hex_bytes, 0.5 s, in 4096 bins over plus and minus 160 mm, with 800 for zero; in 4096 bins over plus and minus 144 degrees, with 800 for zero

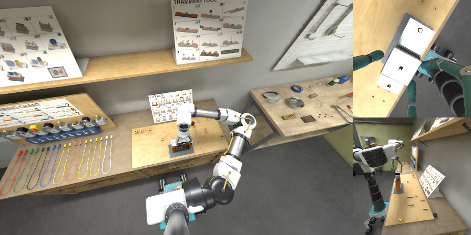R 41 825 317, 1 100 -2, 18 -2 -98, 61, tips 0 -62 200, 21 12 199, -21 12 201. Base. Camera 1076, 0 84 54, 100 0 0

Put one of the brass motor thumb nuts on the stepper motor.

80580469B800800800A6F8008008008008008008068157ED800800800
